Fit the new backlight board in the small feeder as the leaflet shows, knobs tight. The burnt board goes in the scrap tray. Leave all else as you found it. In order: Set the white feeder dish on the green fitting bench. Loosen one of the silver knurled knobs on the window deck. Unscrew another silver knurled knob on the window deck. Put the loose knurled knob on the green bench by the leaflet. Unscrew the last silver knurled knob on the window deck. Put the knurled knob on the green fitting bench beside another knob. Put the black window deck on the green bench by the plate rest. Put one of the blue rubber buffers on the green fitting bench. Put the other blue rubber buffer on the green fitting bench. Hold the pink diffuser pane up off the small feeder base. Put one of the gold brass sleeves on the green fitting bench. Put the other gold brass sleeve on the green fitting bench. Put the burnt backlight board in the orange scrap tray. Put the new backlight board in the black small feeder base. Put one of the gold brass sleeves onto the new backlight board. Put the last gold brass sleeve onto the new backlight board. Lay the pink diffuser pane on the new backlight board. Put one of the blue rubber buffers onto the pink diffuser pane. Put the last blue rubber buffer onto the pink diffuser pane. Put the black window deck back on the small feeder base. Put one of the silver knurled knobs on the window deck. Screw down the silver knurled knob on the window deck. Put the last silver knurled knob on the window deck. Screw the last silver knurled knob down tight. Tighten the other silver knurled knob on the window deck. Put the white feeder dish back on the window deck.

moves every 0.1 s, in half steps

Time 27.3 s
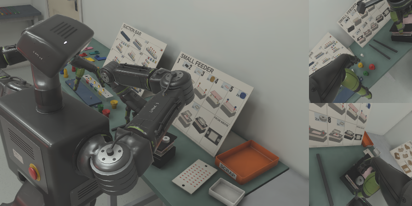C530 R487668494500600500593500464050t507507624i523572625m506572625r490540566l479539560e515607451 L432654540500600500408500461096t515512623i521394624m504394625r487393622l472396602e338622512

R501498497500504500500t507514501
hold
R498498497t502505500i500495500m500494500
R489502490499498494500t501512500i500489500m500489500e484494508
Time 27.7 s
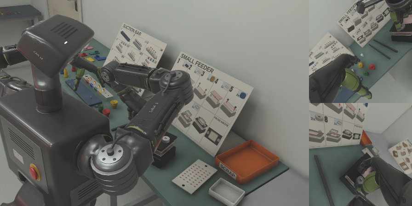C530 R487668494500600500593500463035t514521625i523571625m506571626r490540566l479539560e515607451 L432654540500600500408500461096t515512623i521394624m504394625r487393622l472396602e338623513

R482504485496498490500t501503499i500499500m500499499e472488512
R484504489497498492500t501512497i499497499m500497498r500500498l500501499e477490509
Rt501520493i499494497m500493496r500500497l501500497
R500502496498498501500t503530489i498485495m499485494r500500497l501500497
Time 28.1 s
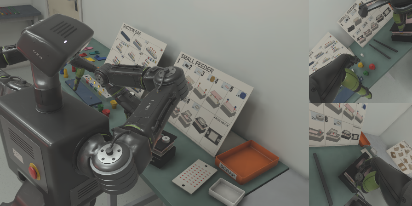C530 R484668493506600499593494464021t516529623i523566625m506565624r490540565l479539558e511605452 L432654540500600500408500461096t515512623i521394624m504394625r487393622l472396602e338622512

R502500496498498501500t502527490m499486495r500500497l501500497
R502500496500498500500r500500497l500500497
R501500494500492500500r500500497
R501500494500470500500r500500497l500500498
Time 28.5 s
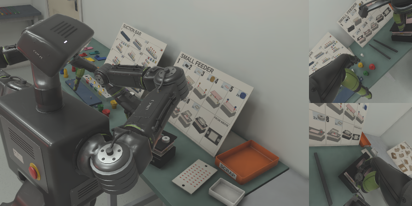C530 R484668493505600498594494467019t516530623i523564624m505563624r490540561l479539555e511604452 L432654540500600500408500461096t515512623i521394624m504394625r487393622l472396602e338622512

R501500494500446500500r500501497l500501498e522496486
R502500496500434500500e533504482
R503500498500432500500t497527489m501490496r500501498l500501498
R503500501500430500500t493527489i499486496e533480473
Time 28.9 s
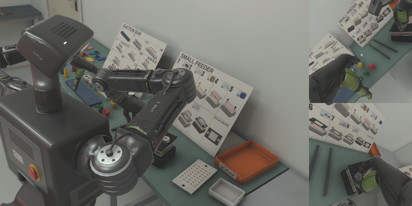C530 R484668492505600500599495509018t526530623i522565624m505561624r490541558l479540552e517604448 L432654540500600500408500461096t515512623i521394624m504394625r487393622l472396602e338623513

R501500502500434500500t493527490m501491496r499501499l500501499
R499500506502456499500
hold
R497500507t487525490r500501499l500501499
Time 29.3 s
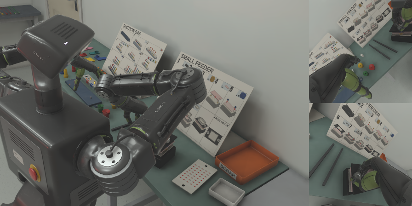C530 R485668491505600502592494538015t533532623i522566625m505557623r490541557l478541551e522601444 L432654540500600500408500461096t515512623i521394624m504394625r487393622l472396602e338622512

hold
R497500507499498503500t491524491i499486496
R498496508497510507500t490517494i500491497m501499498r500500502l500499501
R498494508497526511500t489502500i500499500m501508501r500499506l501498505
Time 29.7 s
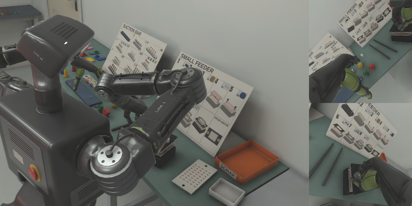C530 R485668491504600501594496534015t532532623i523566625m505558623r490542556l478542551e522601444 L432654540500600500408500461096t515512623i521394624m504394625r487393622l472396602e338622512

R498494508499550510500t488490502i501506501m501514502l501497506
R500494507500566504500t488488502i500506501m501514502r500498505l501499504
R500496500498546501500t487489501i500506501m501509501r500498504l500500502
R501498494500516500500t493496500i500502500m501503500r500499503l500500502
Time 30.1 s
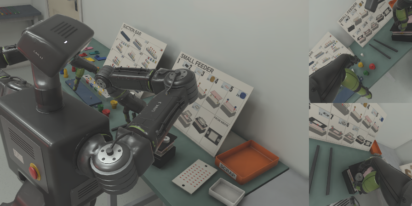C530 R484668493500600500600500500034t520523625i524571625m506572625r490540563l479539556e518604449 L431654541500600500408500461096t515512623i521394624m504394625r487393622l472396602e338622512

Rt497500500m500499500r500500502
R502498496l500500502
Rt501508500i500493500m500494500r500501501
R501502497500500493500t501512500i500488500m500488500
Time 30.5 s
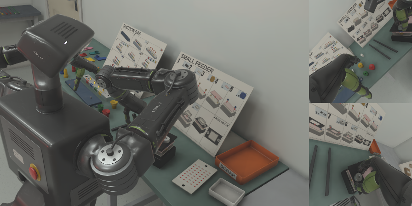C530 R484667493500600500600500497034t515523625i524571626m506571625r490540566l478539559e518605448 L432654540500600500408500461096t515512623i521394624m504394625r487393622l472396602e338622513

R501506494500500488500t501512498i500494499m500495499r500500499l501500500
R501508494t503527490i498489496m499489495r500500497l501500498
R504508495499498498500t505542479i497481492m499483491
R507508496499498498500t506542477i497477490m499481490r500500497l501500497
